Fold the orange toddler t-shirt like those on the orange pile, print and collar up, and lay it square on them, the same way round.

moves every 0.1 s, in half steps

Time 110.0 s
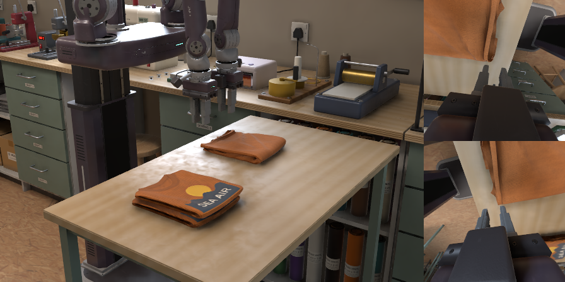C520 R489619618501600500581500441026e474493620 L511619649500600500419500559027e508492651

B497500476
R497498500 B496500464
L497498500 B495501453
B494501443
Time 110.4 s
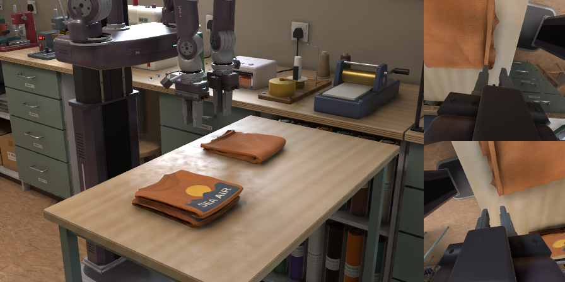C520 R482619614501600500574500433026e467493617 L507619642500600500426500567027e505492644

B494501435
B494501429
B493501425
B492500424
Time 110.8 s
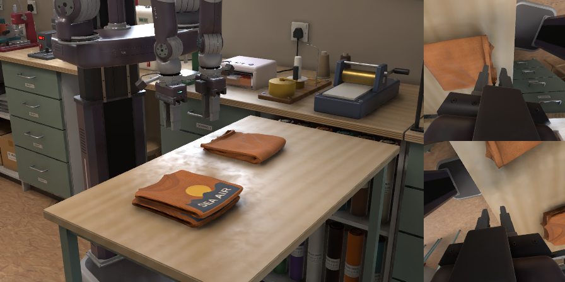C520 R467619606501600500558500419026e453493612 L497620629500600500441500581027e495492631

B492500426
B493501429
B494501433
B494501441
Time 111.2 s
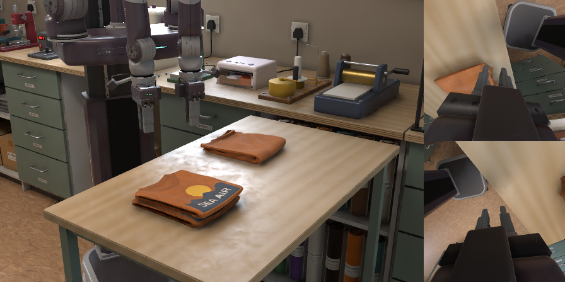C520 R449619602501600500539500408026e437493611 L483619618500600500460500592027e482492620

B495501451
B496500461
B498500473
B499500486
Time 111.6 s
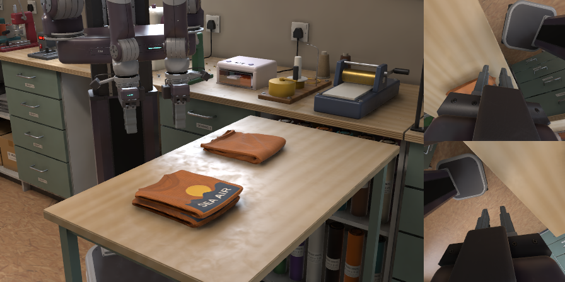C520 R439619602501600500528500404026e428493612 L475619613500600500472500596027e474492616

hold
hold
hold
hold
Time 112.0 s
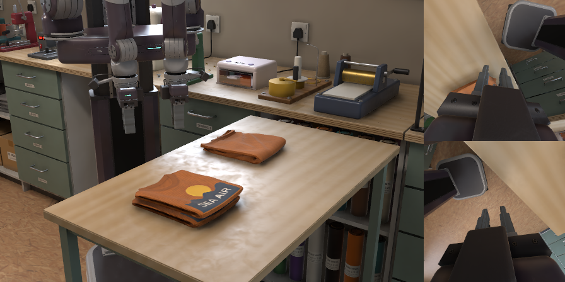C520 R439619602501600500527500404026e427493612 L474620613500600500473500596027e473492615

R499498501
hold
hold
R511498505500506500500 L511498497500506500500
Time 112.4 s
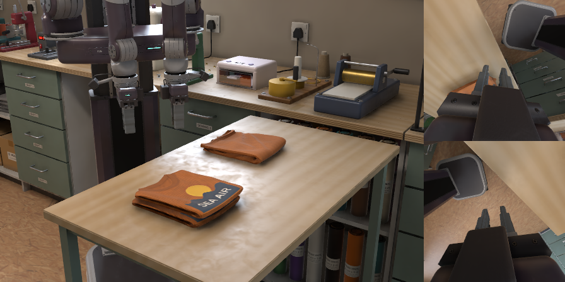C520 R439619602501600500527500404026e427493612 L475619613500600500473500596027e474492616

R523498511500512500503 L524498492500512500503
R530500512500514500500 L531500491500514500500
R536500512500516500504 L535500489500516500500
R540498513500518500500 L538498489500518500500
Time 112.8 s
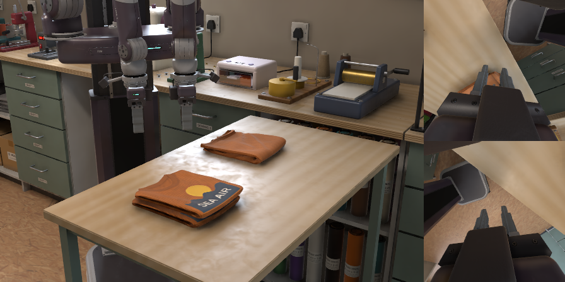C520 R445620604500600500517500401031e432494615 L481620610500600500483500599030e480492615

R540498513500520500503 L539498488499520499505
R541500515500520500500 L542500485499520499500
R546500516501520499503 L545500485500522500503
R547500514501522499500 L546500483500522500500
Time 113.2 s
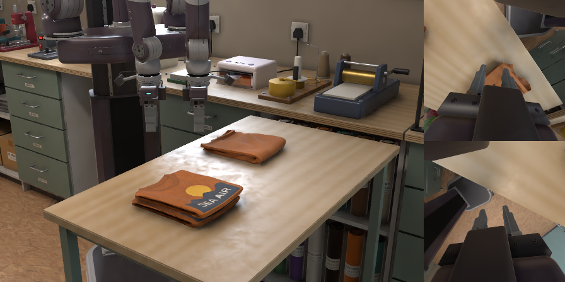C520 R456620607500600500500500400037e437495619 L492620607500600500501500600038e488493616

R548500513500522500503 L545500482500522500503
R550500514499522499500 L546500480500522500500
R550502514501522499503 L546498480500522500503
R550502511501522499500 L546500483500522500500
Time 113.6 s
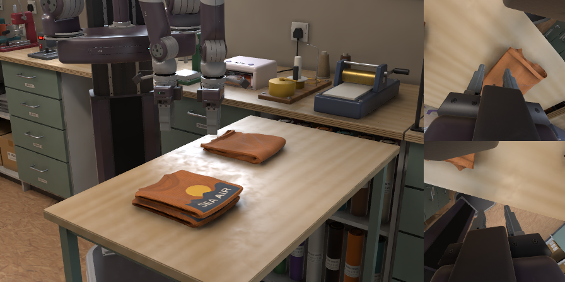C520 R465620609500600500485500401043e442498622 L501620604500600501515499599044e496494615

R547502512501522499503 L545502482497522500503
R547502512501520499500 L543502483499520499500
R546502510500518500503 L541502483499520499503
R545502507500518500500 L539502485500520500500
